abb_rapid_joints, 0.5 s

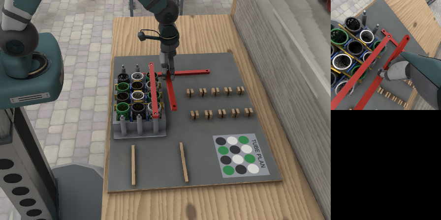R joints 5 26 114 33 -80, 507 -68 150, -5 -59 -81, 28 77 -58, 0, tips 34 55 116, 21 42 64, 5 51 121. Torso joints 719. Base. Camera 262 -868 843, 20 67 -71, 96 -26 2
MoveAbsJ [4.7,25.9,113.5,33.0,-80.3], vmax, fine, tool0;
g_MoveTo 0.0;
Set_thumb [33.5,54.6,116.0];
Set_index [20.9,42.0,63.5];
Set_middle [4.5,50.9,121.3];
Set_torso [718.6];
Set_base [0.0,0.0,0.0];

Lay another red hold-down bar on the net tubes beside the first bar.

MoveAbsJ [4.8,26.2,113.3,33.1,-80.3], vmax, fine, tool0;
Set_thumb [30.3,54.6,116.1];
Set_index [20.8,41.2,64.1];
Set_middle [4.7,50.1,120.8];
Set_base [-70.4,0.0,0.0];
